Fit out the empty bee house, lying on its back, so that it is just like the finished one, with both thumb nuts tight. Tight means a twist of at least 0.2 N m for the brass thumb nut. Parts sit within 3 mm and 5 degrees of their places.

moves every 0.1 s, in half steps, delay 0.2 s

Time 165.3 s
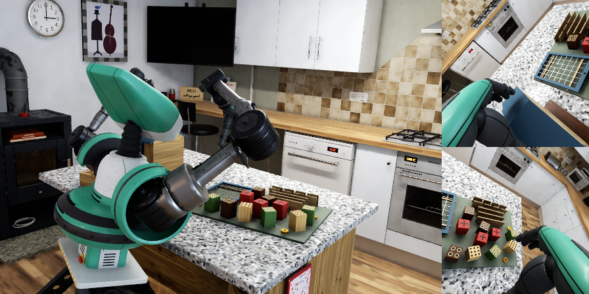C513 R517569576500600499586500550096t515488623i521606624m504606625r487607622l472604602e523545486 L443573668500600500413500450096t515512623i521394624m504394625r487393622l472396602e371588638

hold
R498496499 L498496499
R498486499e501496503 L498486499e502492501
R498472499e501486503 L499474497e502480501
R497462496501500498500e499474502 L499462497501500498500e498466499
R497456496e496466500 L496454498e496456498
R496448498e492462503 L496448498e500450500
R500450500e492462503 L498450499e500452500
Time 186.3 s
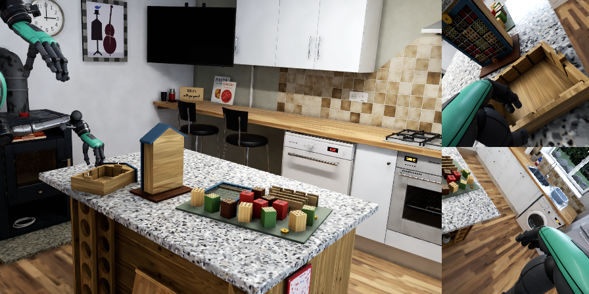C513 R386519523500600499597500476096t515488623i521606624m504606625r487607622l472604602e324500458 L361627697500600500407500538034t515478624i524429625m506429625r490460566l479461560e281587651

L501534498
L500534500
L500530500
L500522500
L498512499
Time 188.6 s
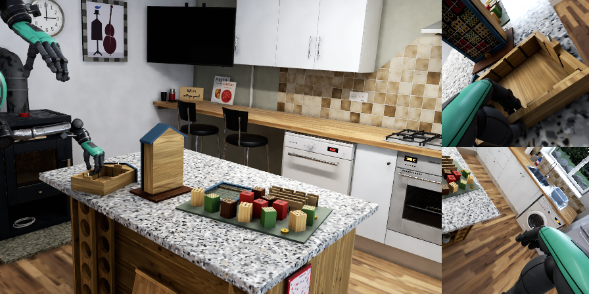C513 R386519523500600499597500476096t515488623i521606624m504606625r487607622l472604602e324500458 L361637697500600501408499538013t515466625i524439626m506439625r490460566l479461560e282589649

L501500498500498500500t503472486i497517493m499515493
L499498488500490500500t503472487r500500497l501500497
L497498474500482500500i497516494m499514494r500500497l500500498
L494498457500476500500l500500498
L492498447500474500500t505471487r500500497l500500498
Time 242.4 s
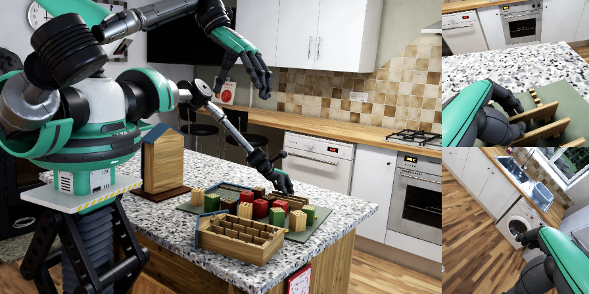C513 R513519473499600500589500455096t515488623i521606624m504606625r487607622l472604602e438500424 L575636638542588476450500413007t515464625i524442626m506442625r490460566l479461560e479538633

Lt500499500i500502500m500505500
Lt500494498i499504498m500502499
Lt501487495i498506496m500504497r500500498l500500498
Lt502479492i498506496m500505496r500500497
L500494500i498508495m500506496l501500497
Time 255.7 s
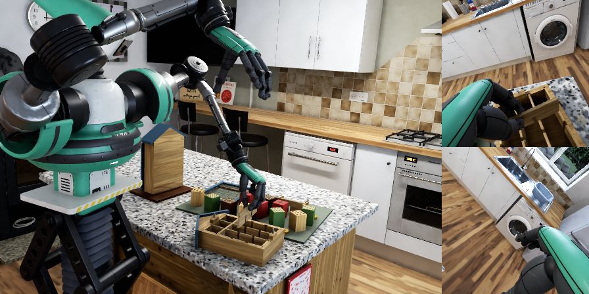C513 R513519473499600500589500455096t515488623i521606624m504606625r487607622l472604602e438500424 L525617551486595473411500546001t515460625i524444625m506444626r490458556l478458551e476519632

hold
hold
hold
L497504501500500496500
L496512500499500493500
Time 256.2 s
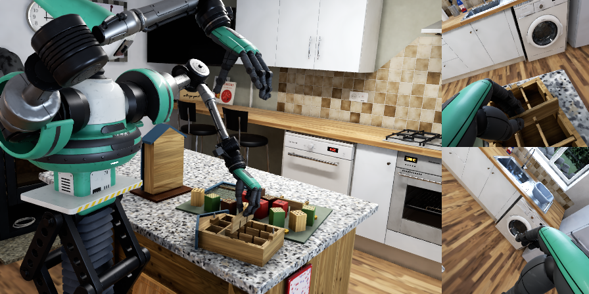C513 R513519473499600500589500455096t515488623i521606624m504606625r487607622l472604602e438500424 L524620551485595474413500549001t515460625i524444625m506444626r490458556l478458551e476520632

L498516499
L499520497
L501526498
L501528498
L500530500
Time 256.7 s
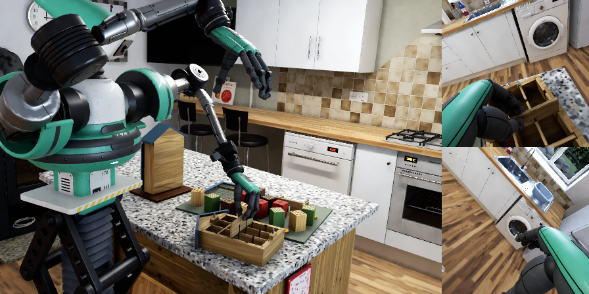C513 R513519473499600500589500455096t515488623i521606624m504606625r487607622l472604602e438500424 L523625551488596473413503549001t515460625i524444625m506444626r490458556l478458551e476527633

L500528500
L500528500
L499530502
L500528500
L500522500
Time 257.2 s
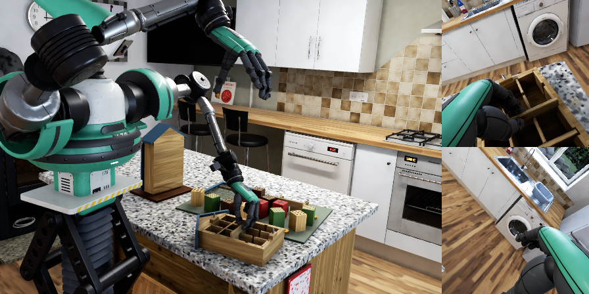C513 R513519473499600500589500455096t515488623i521606624m504606625r487607622l472604602e438500424 L523633551488596473413503549001t515460625i524444625m506444626r490458556l478458551e478533633

L498512499
hold
hold
Li497510496r500499500
Lt501487495i498507497m500508496
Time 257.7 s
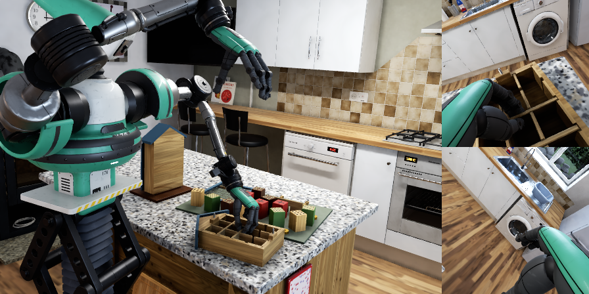C513 R513519473499600500589500455096t515488623i521606624m504606625r487607622l472604602e438500424 L523636551488596473413503549001t515460625i523444625m507444626r490457556l478458551e479535633

Lt501495499i500502499m500503499
L500498500t500501500i501499500m500499500r500501500
L500496500t500501500i501499500m499499500
L500490500t500501500i500498500m500498500
L504468500502492501500t500502500i500498500m500498500
L515444501503484499500t500506499i500495500m500495499r500500501l500501501
L543434499504476500500i500497500m500497499r500502503
L572438498505468503500i500499500m500499500r500501506l500501504
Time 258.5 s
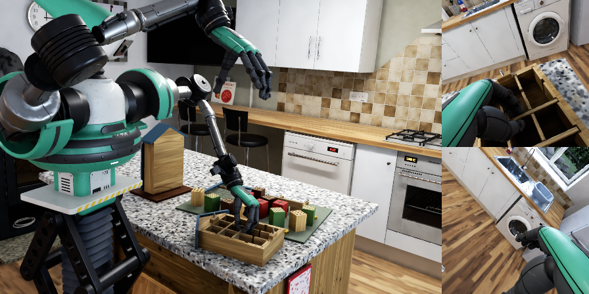C513 R513519473499600500589500455096t515488623i521606624m504606625r487607622l472604602e438500424 L524631551488596473411502546007t515463625i524441625m506441626r490458556l478458551e477531633

L592454498507462504500t500501500r500501504l500501503
L606470503509462504500i499501500r500500503l501501506
L611484510507462504500r500500502
L612492517507460504500l501501504
L608496524508460502500r500500502l500500502
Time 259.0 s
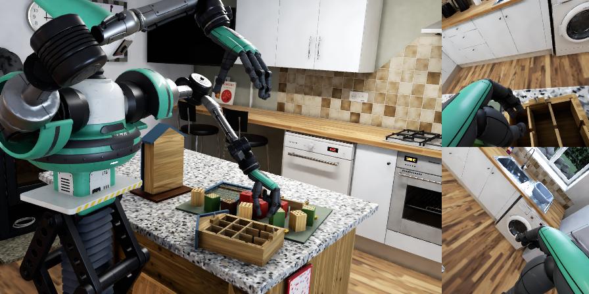C513 R513519473499600500589500455096t515488623i521606624m504606625r487607622l472604602e438500424 L546619552494597477401498517014t515467624i524439625m506439626r490460562l479461557e482538631

L606498534509462500500r500500502
L598500550509462500500r500500502
L587500567508460502500r500500502
L570500585508460502500
L552500599509460500500
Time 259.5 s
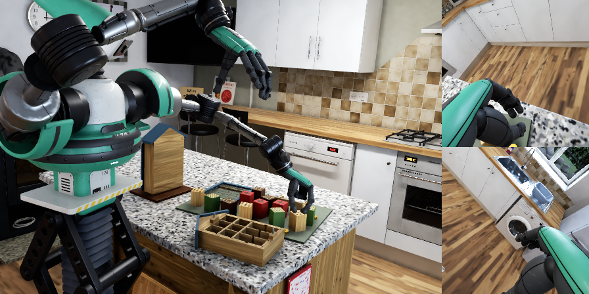C513 R513519473500600500589500455096t515488623i521606624m504606625r487607622l472604602e438500424 L574618561498598482402495481013t515467624i523439625m506439626r491460565l479461559e490552623

L527500609511460501500
L506498612510460503500
L488498612508462502500
L475498610508462502500
L463500607510460503500
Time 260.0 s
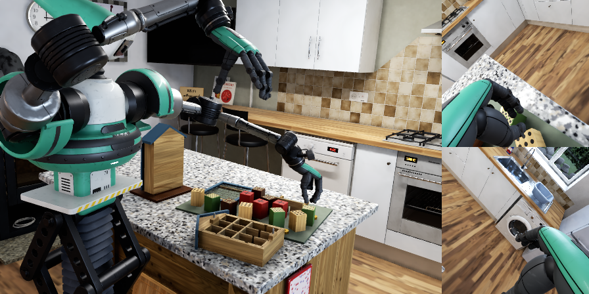C513 R513519473499600500589500455096t515488623i521606624m504606625r487607622l472604602e438500424 L583618589501599489415495447013t515467624i523439625m506439626r491460566l479461559e489549625

L458500604510460503500
L454504598507464504500
L454510589507466504500
L465520567507472504500
L477530542505478503500
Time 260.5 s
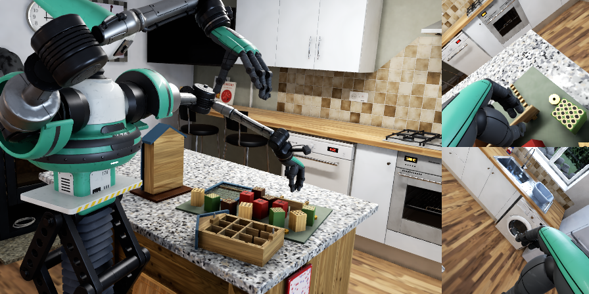C513 R513519473499600500589500455096t515488623i521606624m504606625r487607622l472604602e438500424 L572619616501600497439498421013t515467624i523439625m506439626r491460566l479461559e483538631

L489524519
L497508505502496501500
hold
L498498499
L498502499
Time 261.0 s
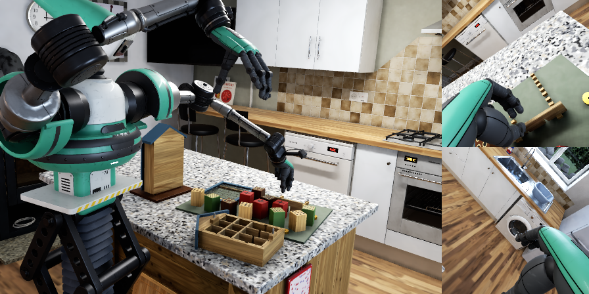C513 R513519473499600500589500455096t515488623i521606624m504606625r487607622l472604602e438500424 L568624625500600500450500413013t515467624i523439625m506439626r491460566l479461559e483539630

L500520500
L502538501498500499500
L500544500
L500538500
L500530500
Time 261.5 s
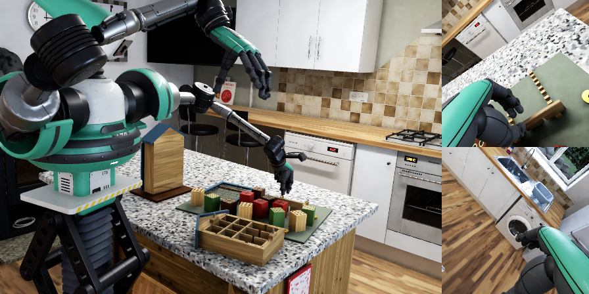C513 R513519473499600500589500455096t515488623i521606624m504606625r487607622l472604602e438500424 L568629625501600499450500413013t515467624i523439625m506439626r491460566l479461559e484543630

L500520500
L498510499
hold
hold
L500500500
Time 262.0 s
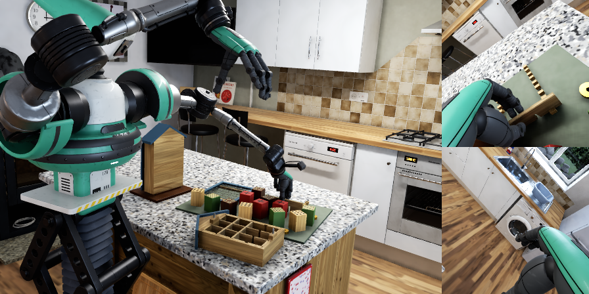C513 R513519473499600500589500455096t515488623i521606624m504606625r487607622l472604602e438500424 L568635625501600499450500413013t515467624i523439625m506439626r491460566l479461559e484545629

Lt500498500i500502500m500503500
Lt500495500i500504500m500506500
Li500504500
Lt500496500i500505500m500506500
Lt500496500i500505500m500506499
Lt500501500i500505500m500501499
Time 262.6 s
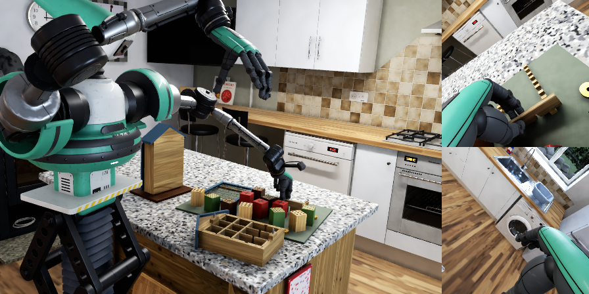C513 R513519473499600500589500455096t515488623i521606624m504606625r487607622l472604602e438500424 L568635625501600499450500414005t515463625i523444625m506444626r491460566l479461559e484546629

Lt501497499i500501500m500502499
Lt501490497i499502499m499505498r500500499l500500499
Lt502483494i499505497m499508497r500500497l500500497
Lt502481493i498508497m499509496l501500497
L500494500m499509495r500500497
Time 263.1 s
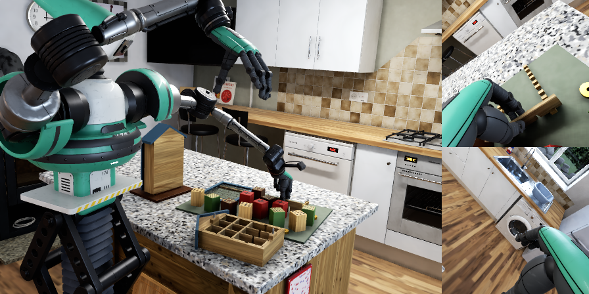C513 R513519473499600500589500455096t515488623i521606624m504606625r487607622l472604602e438500424 L568635625501600499450500414002t515463624i523446625m506446626r491460565l479461558e484545629

L501472498500506500500i498508497m499510495r500500497l501499498
L506446492500514500500l500500498
L517428475500522500500r499500497l500500498
L530422457500530500500m500509496r499500497l500500498
L544434437500534500500
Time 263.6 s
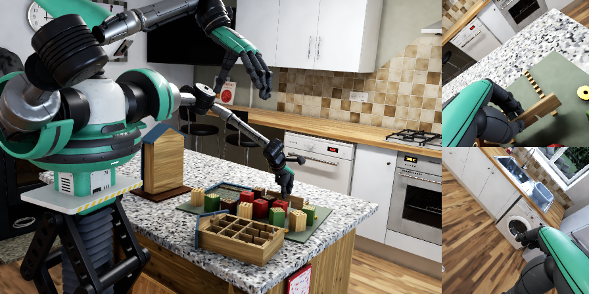C513 R513519473499600500589500455096t515488623i521606624m504606625r487607622l472604602e438500424 L570625622501600500442500419001t515462624i523446625m505447626r490460560l479460555e483540630

L553450423500536500500r500499498l500499498
L556466414500536500500
L554476408500536500500e532542471
L547484403500536500500t501483494r500499499l500499499e535540466
L540488399500536500500
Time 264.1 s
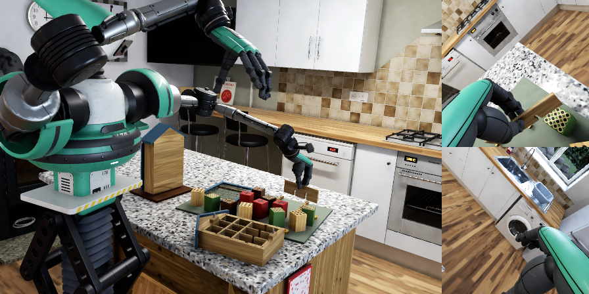C513 R513519473499600500589500455096t515488623i521606624m504606625r487607622l472604602e438500424 L583613602500600500419500441001t515462624i523446625m506446626r490459558l478459552e488547626

L529496396500536500500
L517496393498536499500r500499499
L496498394498536499500
L478500396498536499500
L453500404501536498500
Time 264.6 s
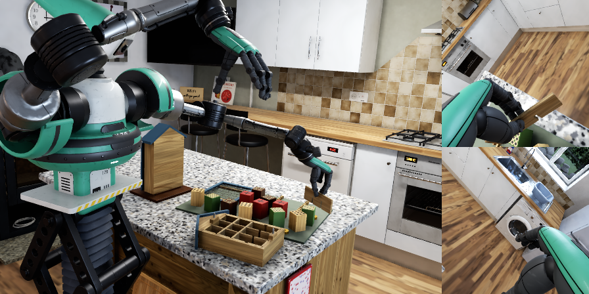C513 R513519473499600500589500455096t515488623i521606624m504606625r487607622l472604602e438500424 L589612575499600500404499471001t515462624i523446625m506446626r490458556l478458551e495555617

L434498417501536498500
L418498431500536500500
L409500444497534501500
L401500456499534502500
L398500463499536502500
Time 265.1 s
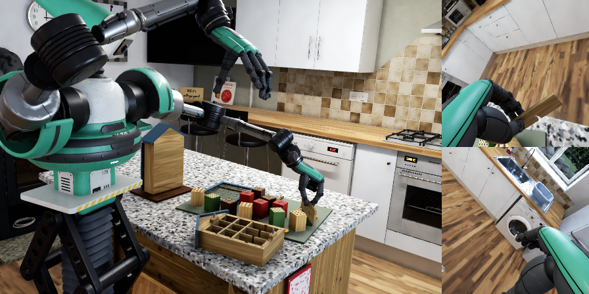C513 R513519473499600500589500455096t515488623i521606624m504606625r487607622l472604602e438500424 L571612553501600500400500504001t515462624i523446625m506446626r490458556l478458551e492554620

L394500471499536502500
L393504477499536502500
L398512481499534502500
L408522488499532502500
L435534493499526502500
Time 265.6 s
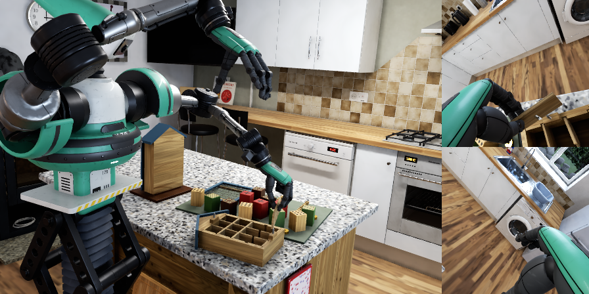C513 R513519473499600500589500455096t515488623i521606624m504606625r487607622l472604602e438500424 L544613546500600500407500535001t515462624i523446625m506446626r490458556l478458551e485542629

L462540497499520502500
L485528499
hold
L500500500
hold
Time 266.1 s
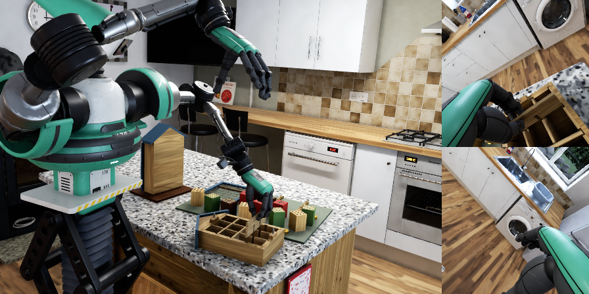C513 R513519473499600500589500455096t515488623i521606624m504606625r487607622l472604602e438500424 L534620544500600500413500549001t515462624i523446625m506446626r490458556l478458551e483540630

L500500500
L501504498500504496500
L501510498502508492500
L501516498501506494500
L500520500
L500526500
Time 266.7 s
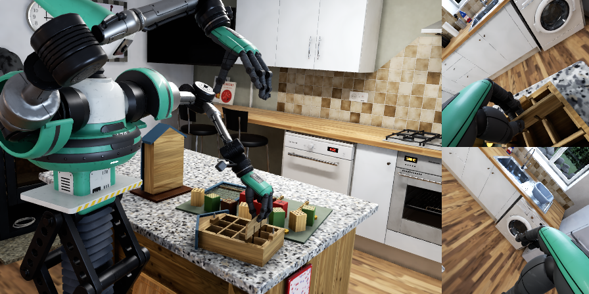C513 R513519473499600500589500455096t515488623i521606624m504606625r487607622l472604602e438500424 L535622544503600500415503552001t515462624i523446625m506446626r490458556l478458551e483541630

L500530500
L500530500
L500528500
L498528499
L500530500
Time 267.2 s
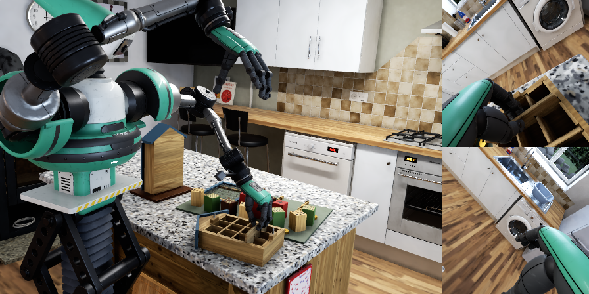C513 R513519473499600500589500455096t515488623i521606624m504606625r487607622l472604602e438500424 L535629544503600500415503552001t515462624i523446625m506446626r490458556l478458551e484545629

L500528500
L500522500
L500512500
hold
hold
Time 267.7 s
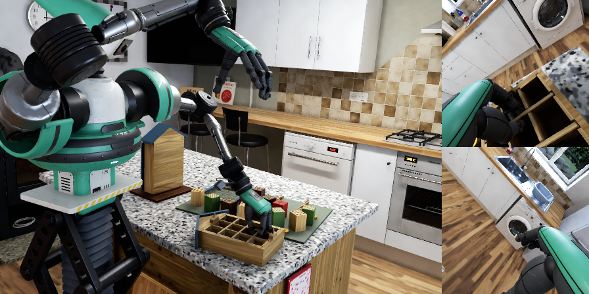C513 R513519473499600500589500455096t515488623i521606624m504606625r487607622l472604602e438500424 L535635544504600500415503552001t514462624i523446625m506447626r490458556l478458551e484549628

L498500499t500491497i499504498m500505497
L500498500t500501500i500501500m500501500
L500496500i500499500m500499500
L500490500t500501500i500499500m500498500
L500468500500502500500t500501500i500498500m500498500
L502446505500506500500t500502500i500497500m500497500
L511436523502518501500t500508500i500492500m500491500r500500503l501502502
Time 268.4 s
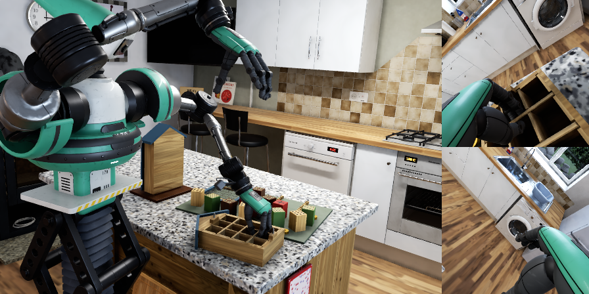C513 R513519473499600500589500455096t515488623i521606624m504606625r487607622l472604602e438500424 L535634544503600500415503552005t514464625i523444626m506444626r490458556l478458551e484547629

L519440543501530503500t500513500i500487500m500486499r500501504l501502503
L529454559501534503500t501516500i500484500m500483499r500503504l501502504
L533472565501534503500t501517500i500483500m500483500r500501505l500501505e478448509
L533486565499532502500t500517500i500483500m500484500r500500504e480466508
L534492563499530502500t500511500m500489500r500499503l500500503
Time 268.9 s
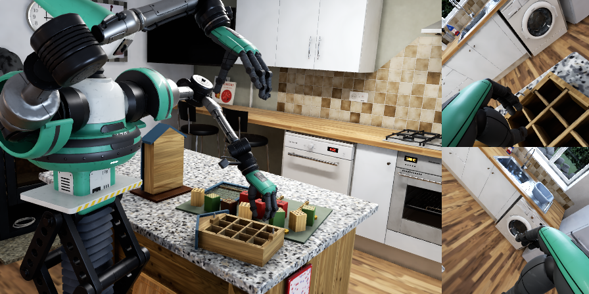C513 R513519473499600500589500455096t515488623i521606624m504606625r487607622l472604602e438500424 L539620554502600501428501569037t515479625i523428626m506427625r490460561l479461555e479531632

L532494562499528502500r500500502
L532498567501532503500r500500502l500500501
L536500571501536503500l500500501
L539502575499538502500
L538504577500538500500
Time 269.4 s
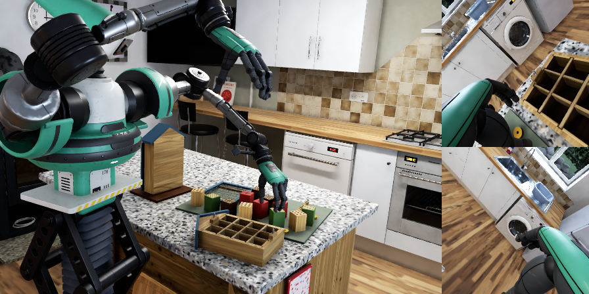C513 R513519473499600500589500455096t515488623i521606624m504606625r487607622l472604602e438500424 L548618572501600501449500586064t515493625i523414626m506414626r490460565l478461559e477530633

L530514561500534500500
L520526541502526501500
L511522523502516501500
hold
L500500500
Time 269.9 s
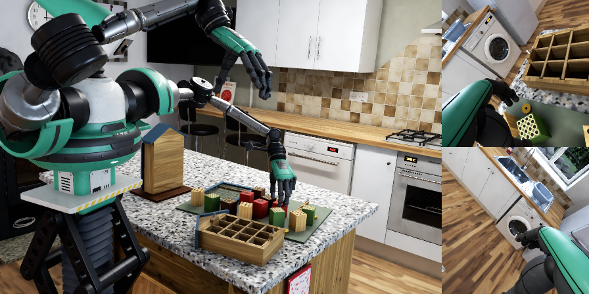C513 R513519473499600500589500455096t515488623i521606624m504606625r487607622l472604602e438500424 L556622587500600500476500597064t515493625i523414626m506414626r490459566l478461559e482538631

hold
L500500500i500501500m500502500
L500510500t500496500i500504500m500505500
L501520498500498500500m500505500
L499526497i500504500m500505500
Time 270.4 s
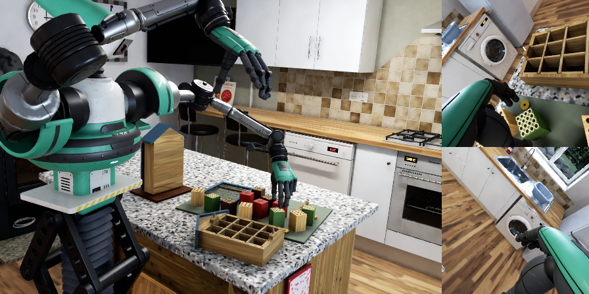C513 R513519473499600500589500455096t515488623i521606624m504606625r487607622l472604602e438500424 L557623588500600501477499597064t515493625i523414626m506415626r490459566l478461559e482539631

L499528497t500497500i500505500m500505500
L500526500t500497500m500505500
L500520500t500496500i500505500m500505500
L500512500t500496500i500505500m500505500
L500508500t500496500i500505500m500506500
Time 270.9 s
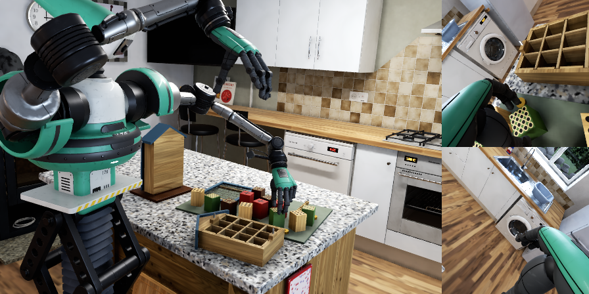C513 R513519473499600500589500455096t515488623i521606624m504606625r487607622l472604602e438500424 L557630588500600501476499597050t515488625i523422626m506423626r490459566l478461559e484542630

L500504500t500495500i500506500m500506500
Lt500495500i500506500m500506500
Lt500500499i500506500m500500499
L500498500t500494499i500502499m500503499
L500496500t501486498i500504499m500506498r500500498l501499498
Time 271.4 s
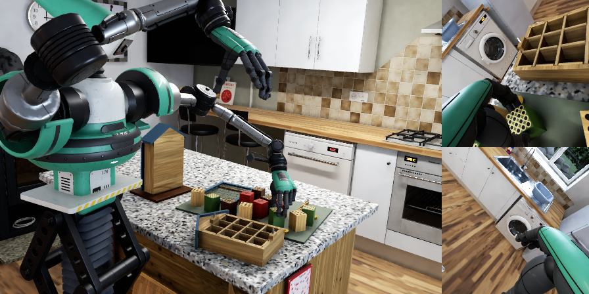C513 R513519473499600500589500455096t515488623i521606624m504606625r487607622l472604602e438500424 L557631587500600501476499597040t515484625i523429626m506430626r490459566l478461559e484543629

L500492500t501479496i499506498m500509497r500500497
L498472499500504500500t501481497i499508498l501500497
L495446497500510500500i499510498m500510497r500500497l500500498
L480426486500518500500r500500497l500500498
L461420474500524500500t501481496i499509498l500500498
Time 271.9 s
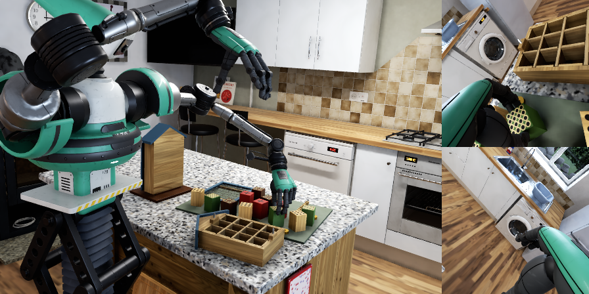C513 R513519473499600500589500455096t515488623i521606624m504606625r487607622l472604602e438500424 L557627587500600501478499598038t515482624i523429625m506430625r490459563l479460557e483540630

L440428459500528500500r500500497l500499498
L423446447499530502500
L414466440499530502500m499510497r499499497l500499498
L410478438499530502500
L409490436499530502500
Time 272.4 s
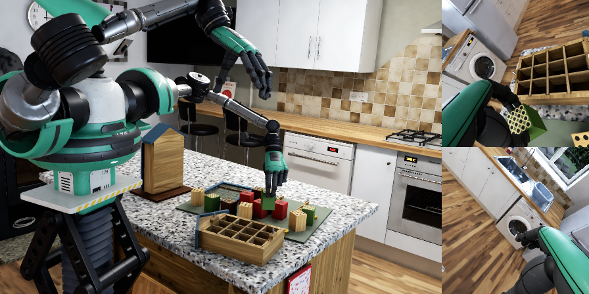C513 R513519473499600500589500455096t515488623i521606624m504606625r487607622l472604602e438500424 L543610578500600501501499600038t515482624i523430625m507430625r491459559l479459554e476529634

L409496436499530502500t502481496r500499498l500499498
L409500436499530502500
L409500436499530502500
L410504438497528501500
L417512442497528501500
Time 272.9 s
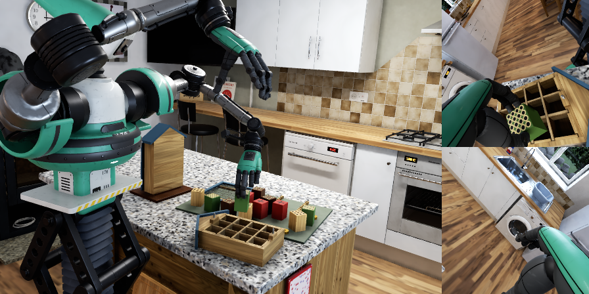C513 R513519473499600500589500455096t515488623i521606624m504606625r487607622l472604602e438500424 L519608561500600501529499596038t516482624i523430625m506430625r490458556l478458551e474525634

L437524456499524502500
L460534472500518500500
L480528486
hold
hold
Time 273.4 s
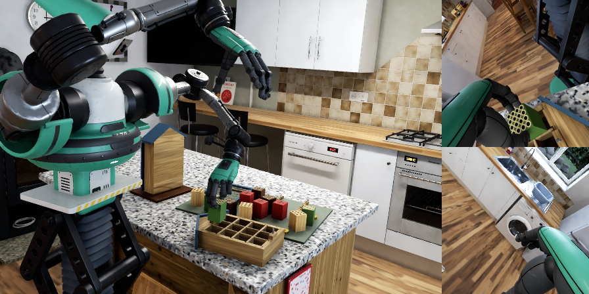C513 R513519473499600500589500455096t515488623i521606624m504606625r487607622l472604602e438500424 L502614549500600501548499588038t516482624i523430625m506430625r490458556l478458551e478531633

hold
L498502499498506499500
L497506496495510497500
L497514496
L499518497
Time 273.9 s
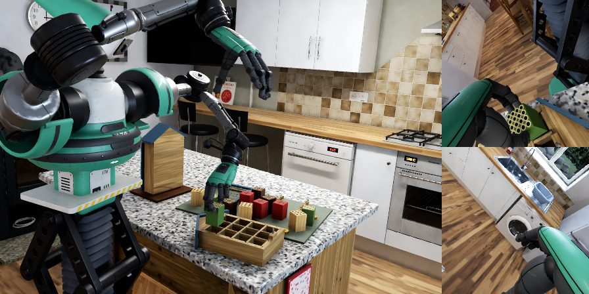C513 R513519473499600500589500455096t515488623i521606624m504606625r487607622l472604602e438500424 L501615549501600499550500586038t516482624i523430625m506430625r490458556l478458551e478531633

L500518500
L500518500
L500522500
L500526500
L500534500
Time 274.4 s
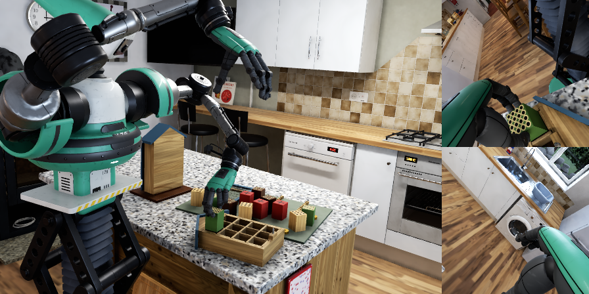C513 R513519473499600500589500455096t515488623i521606624m504606625r487607622l472604602e438500424 L501620548501600498552501586038t516482624i523430625m506430625r490458556l478458551e480534632

L500538500t500481497r500499500
L498538499500502500500
L500534500
L500520500
hold
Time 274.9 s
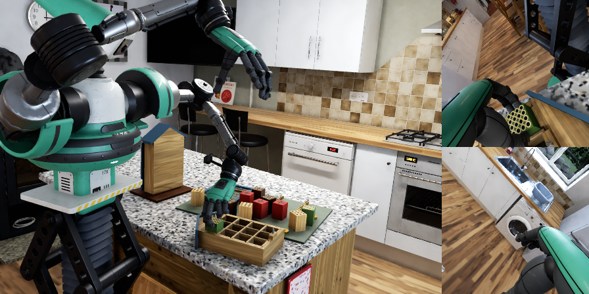C513 R513519473499600500589500455096t515488623i521606624m504606625r487607622l472604602e438500424 L501629548501600498553501585038t515483625i523430625m506430625r490457556l478458551e482540631

hold
hold
L500498500t500490498i500504499m500505498
L500496500t501500500i500500501m500501500
L500494500t500501500i500499500m500499500
L500490500t500501500i500499500m500498500
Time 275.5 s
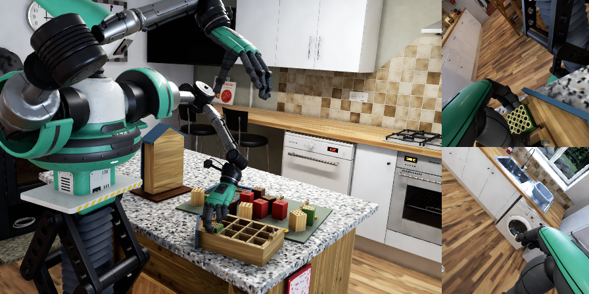C513 R513519473499600500589500455096t515488623i521606624m504606625r487607622l472604602e438500424 L501631548501600498552501585038t515483625i524430625m506430625r490457556l478458551e482540631

L499472506t500501500i500498500m500498500
L499452515500502500500t500502500i500497500m500497500
L497448543500506500500t500507500i500491500m500490500r500500503l501502502
L496456572502510501500t500510500i500487500m500486500r500501504l500501503
L495472593501510503500t500506500r500502507l501502506
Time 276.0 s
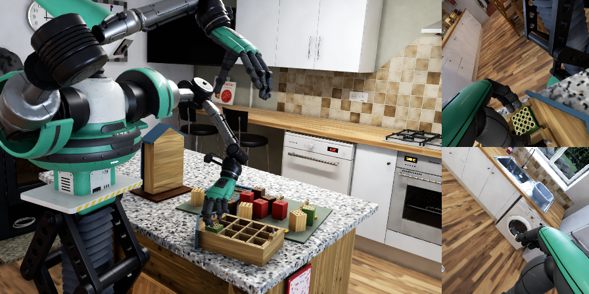C513 R513519473499600500589500455096t515488623i521606624m504606625r487607622l472604602e438500424 L501624551502600498553501584045t515486625i524426626m506426626r490457556l478458551e479532633

L495486602501510503500l500500504
L497494606502510501500r500500503l500500502
L498498604502510501500r500500502l500500502
L496500603502510501500r500500502
L496500605502510501500
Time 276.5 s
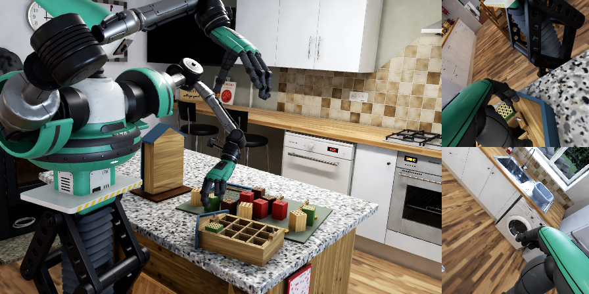C513 R513519473499600500589500455096t515488623i521606624m504606625r487607622l472604602e438500424 L500618576501600499561500579065t515493625i524414626m506413626r490459563l478460557e468517635

L496500605502510501500r500500502l500500501
L496502603502512501500
L496504598502510501500
L496506589502510501500l501501501
L496516567502508501500
